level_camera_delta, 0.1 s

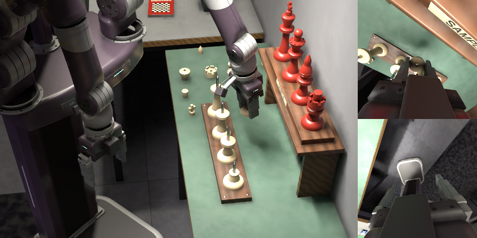R -197 961 910, 0 100 0, -64 0 -77, 94. L 178 1016 1188, 15 98 8, 47 0 -88, 40. Base. Camera 1163, -1 66 75, 100 2 0

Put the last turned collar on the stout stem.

R499500500 L487495434499500500494 B500500500
